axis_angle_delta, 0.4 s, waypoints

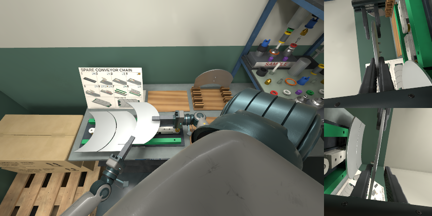R 433 -294 165, 67 74 0, 1 -1 100, 30. L 426 -135 160, 39 -92 -3, -2 3 -100, 6. Base. Head -43 54. Camera 107 -50 852, 42 -40 -81, -68 -73 0

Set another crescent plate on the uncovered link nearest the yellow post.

right position: -4.4 -4.9 0.0; rotation: 0.97 0.23 0.08 0.3
left position: -0.1 -0.1 -0.8; rotation: -0.91 -0.41 0.08 1.8; gripper: 0.0
base: 0.0 0.0 0.0
